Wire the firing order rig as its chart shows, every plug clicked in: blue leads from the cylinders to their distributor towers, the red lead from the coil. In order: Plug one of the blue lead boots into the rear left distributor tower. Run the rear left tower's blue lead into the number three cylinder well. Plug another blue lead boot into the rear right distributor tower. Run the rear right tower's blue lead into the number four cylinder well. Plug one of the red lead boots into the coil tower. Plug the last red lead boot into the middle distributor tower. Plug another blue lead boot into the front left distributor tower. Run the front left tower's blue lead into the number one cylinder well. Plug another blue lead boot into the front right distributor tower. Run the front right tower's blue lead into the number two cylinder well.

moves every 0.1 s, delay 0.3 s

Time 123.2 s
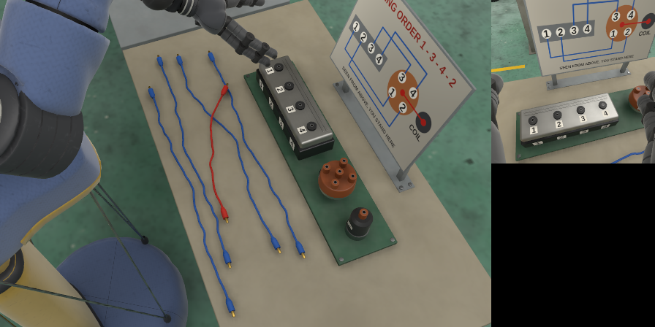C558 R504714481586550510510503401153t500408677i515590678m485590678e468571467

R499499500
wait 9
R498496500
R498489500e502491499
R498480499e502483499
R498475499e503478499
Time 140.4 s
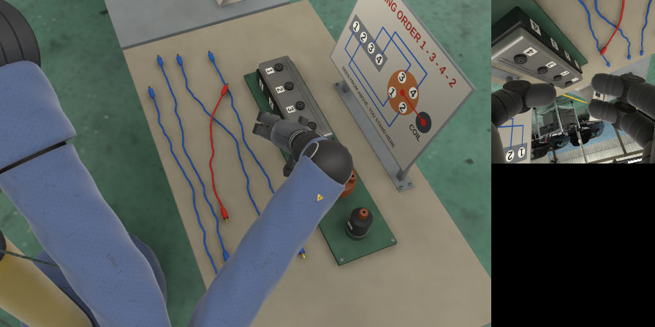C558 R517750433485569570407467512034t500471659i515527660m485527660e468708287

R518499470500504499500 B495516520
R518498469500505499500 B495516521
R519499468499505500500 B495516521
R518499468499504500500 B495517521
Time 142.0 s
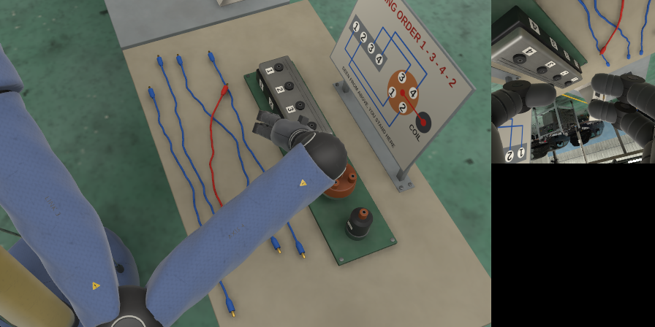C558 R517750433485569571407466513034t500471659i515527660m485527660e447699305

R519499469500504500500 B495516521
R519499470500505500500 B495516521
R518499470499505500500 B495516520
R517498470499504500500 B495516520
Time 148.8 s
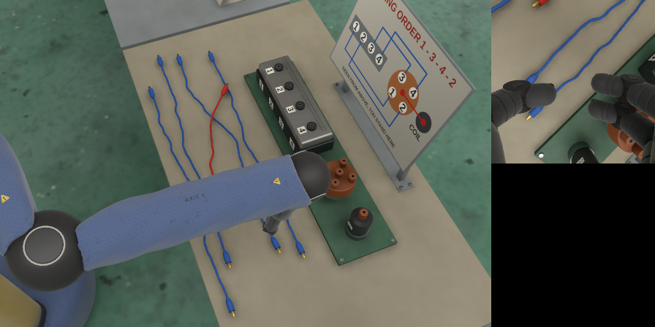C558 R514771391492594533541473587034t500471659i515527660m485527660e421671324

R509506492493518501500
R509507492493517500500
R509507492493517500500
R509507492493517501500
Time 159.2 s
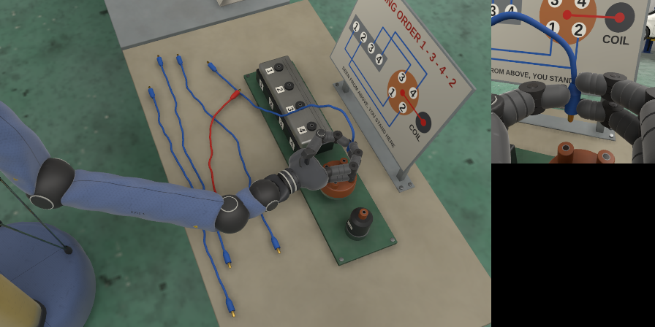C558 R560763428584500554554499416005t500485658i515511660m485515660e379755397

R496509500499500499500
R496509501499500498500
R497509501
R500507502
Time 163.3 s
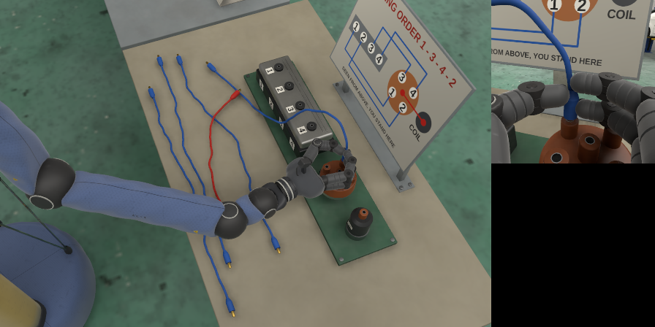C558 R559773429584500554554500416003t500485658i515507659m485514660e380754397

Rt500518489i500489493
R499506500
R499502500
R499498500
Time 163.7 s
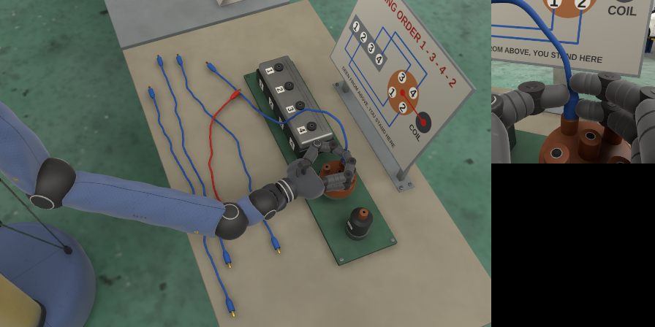C558 R559774429584499554554500416003t500485659i515506659m485513660e380754397

R499497500
hold
hold
Rt500516490i500491494m500486493
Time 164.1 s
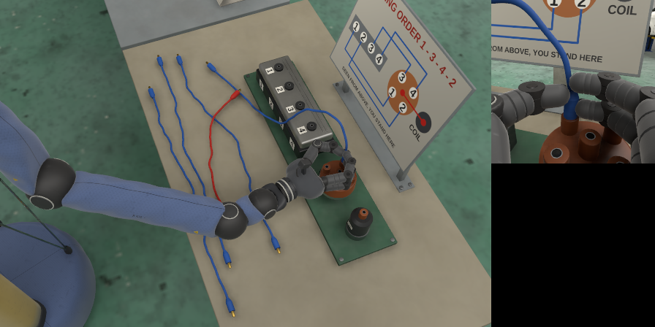C558 R559774429584500554554500416002t500485659i515506659m485513660e380754397

Rt500506496i500501498m500495497
Rt500494501i500513501m500506500
Rt500491500i500517501m500509500
Rt500490500i500515501m500510500
Ri500508501m500506501
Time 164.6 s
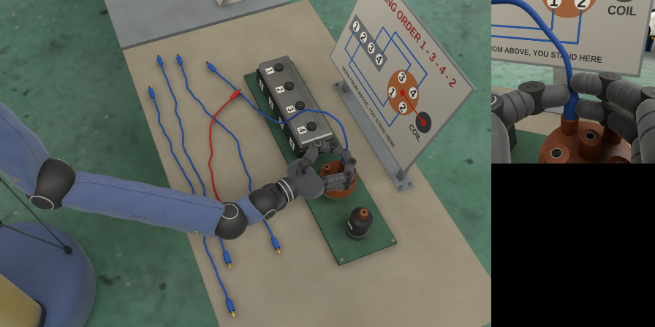C558 R559774428584500554554500416004t500485659i515508659m485514660e379754397

Rt500498500
hold
R497498499t500501500
R495497498m500499500
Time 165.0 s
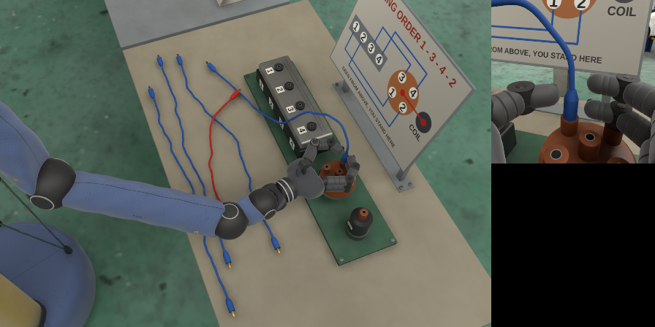C558 R559774428584500554554500416027t500474659i515523660m485523660e380754397

R489496494
R481495489
R473494483e480505494
R467492478500500500500e474506492
R461492475500501501500e467508492
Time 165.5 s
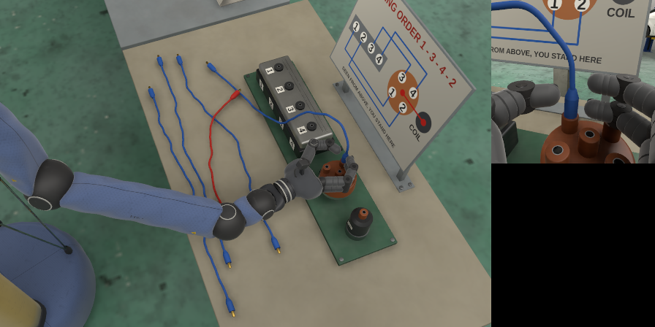C558 R558774428584500554554500416026t500475659i515523660m485523660e377755397

R459492474500503503500
R460491475500506505500
R461489477500509507500
R464489484500511509500
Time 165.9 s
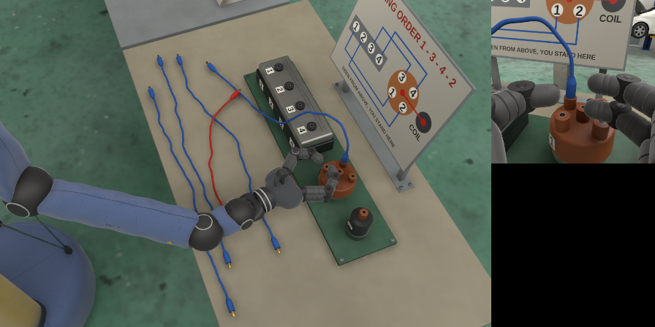C558 R546771420584501554554500416025t500475659i515523660m485523660e363759394

R467490494499513511500
R469492504499514512500
R470493516500514512500
R471495525500515512500e471504558
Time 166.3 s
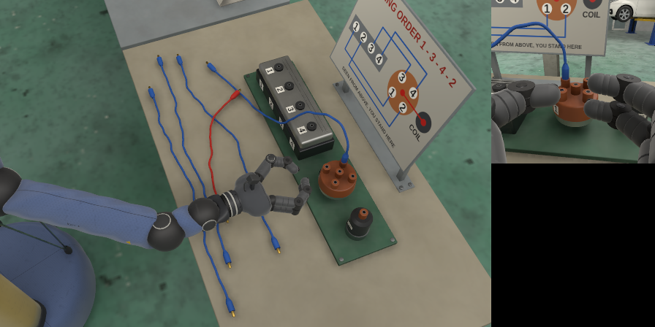C558 R527767409590511543542505410025t500475659i515523660m485523660e343763397

R472497530499515512500e474501567
R472498534499515512500
R472497535499515513500i500499500
R474497533499514512500
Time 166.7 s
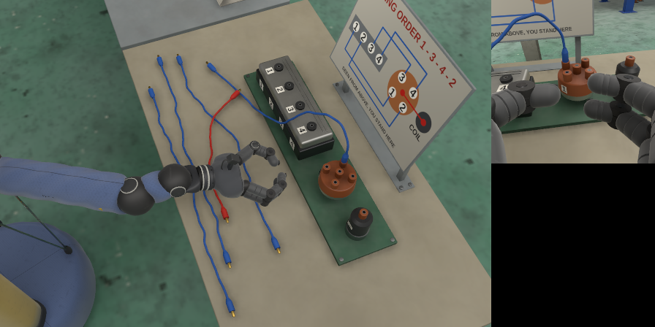C558 R514765413593529523521510403025t500475659i515524660m485523660e328765416

R477498529499513511500
R479499527499513511500
R480499526499512510500
R480498526499511510500
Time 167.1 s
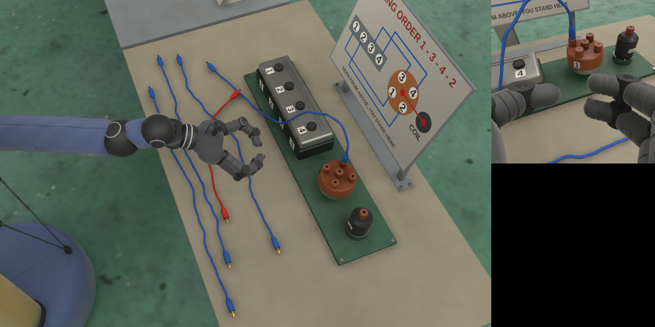C558 R502765427589545504499511401025t500475659i515523660m485523660e318763444

R479498526499512511500
R478498528499513511500
R476499531499514512500
R474499534500514514500
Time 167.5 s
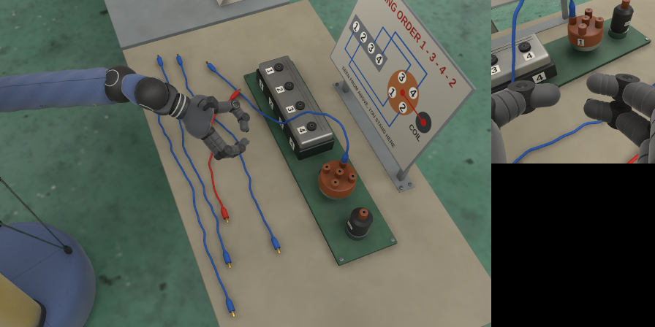C558 R493765438581557490482508402025t500475659i515523660m485523660e317757467

R474499536501513515500
R477501539503512514500
R480504541505511514500
R485507545507510514500
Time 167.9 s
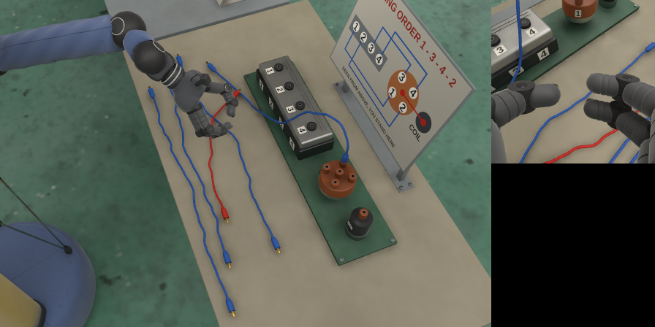C558 R482765450568569476463504407025t500475659i515523660m485523660e322745493

R490510548508509513500
R493513550508508512500
R495514550508508512500
R495515551509508512500
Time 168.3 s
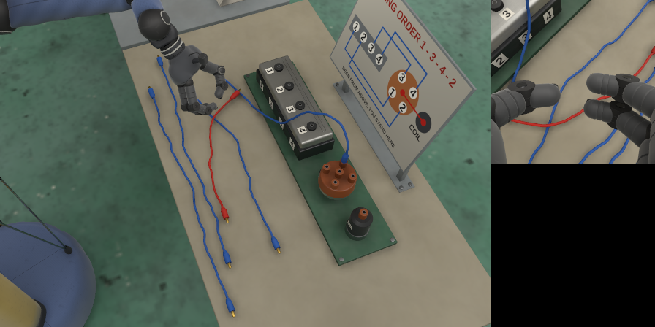C558 R473767468550582472448502414025t500475659i515523660m485523660e329728516

R496514550510508512500
R495514550510508512500
R495514549509508512500e531461524
R495514548509507511500e530456525
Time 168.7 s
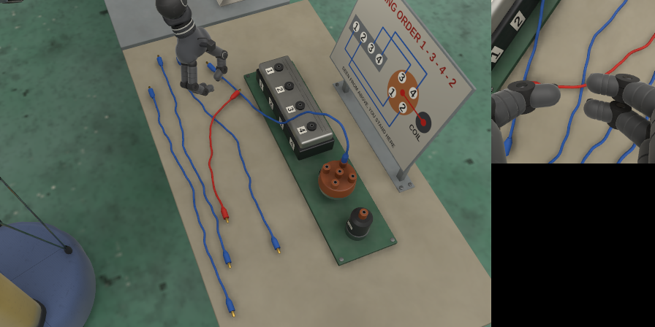C558 R470775490533592477438503422025t500475659i515523660m485523660e338714529

R496513547509507510500e532448526
R496515542508507510500e535441525
R495518539508506509500e537442520
R496519531507505506500e532457511
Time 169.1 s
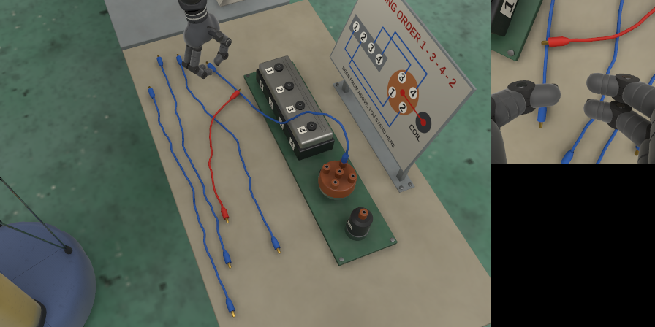C558 R468782513514598487428501430025t500475659i515523660m485523660e350698539

R497517522505503504500e526473504
R497514511e519484501
R498510504501501501500e513493499
R499504500e509498498
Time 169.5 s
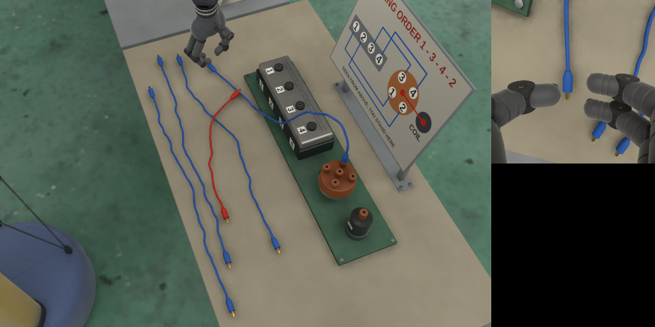C558 R467791530501600497422498437025t500475659i515523660m485523660e363675548

hold
hold
hold
hold
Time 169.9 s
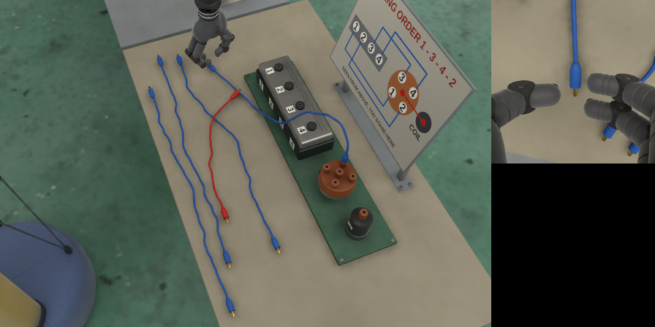C558 R466796534498600499421498439025t500475659i515523660m485523660e368669548

hold
hold
R499498498
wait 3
R500502498501499500500t500501500i500499500m500499500
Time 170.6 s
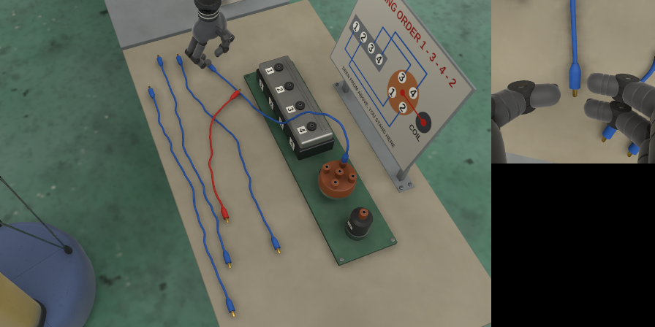C558 R466796533498600499421498439025t500475659i515523660m485523660e368669548

R501507496502498501500t500503499i500497499m500497499
R501513495503497502500t500501499i500499499m500498499
R501516496504497503500t500504498i500497499m500497498
R501516497503498502500t500500501i500500501m500501501
R499514498m500501501
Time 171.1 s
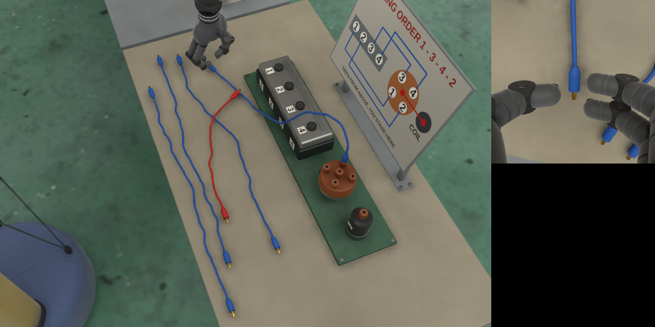C558 R467798533497600500422498437023t500476658i515522660m485522660e370671548

R498510499i500501501
R499505499
R499501499
hold
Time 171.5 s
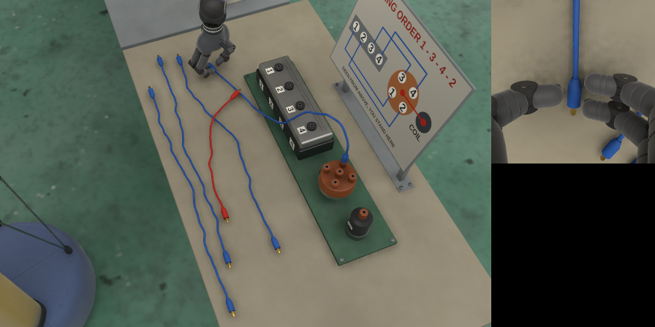C558 R467806532494600503424498435020t500478658i515521660m485521660e374675545

hold
hold
Rt500505500i500496500m500496500
Rt500506500i500495500m500495500
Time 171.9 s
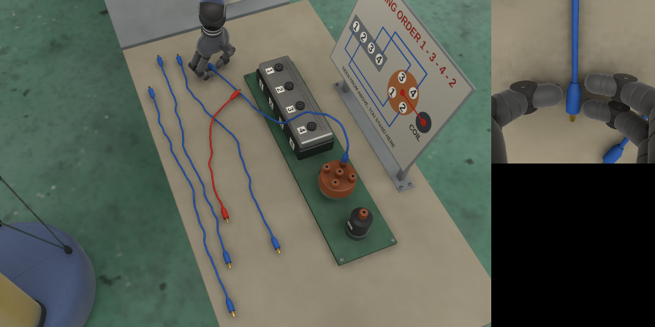C558 R467808532495600503424498435021t500477659i515521660m485521660e374676544

Ri500495500m500495500
Rt500504500i500495500m500495500
Rt500498500i500495500m500500499
Ri500495500m500501500
Rt500503498i500498499m500497499
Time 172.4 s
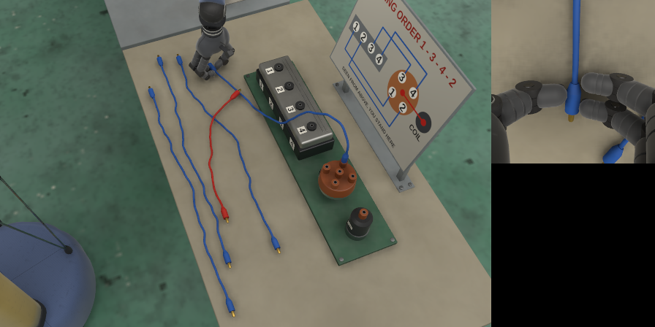C558 R467808532495600503424498435012t500482659i515516660m485517660e374676544

Rt500510494i500494496m500491496
Rt500511494i500494496m500490496
R499495499500499500500t500512493i500492495m500490495
R500490499i500491495m500490495
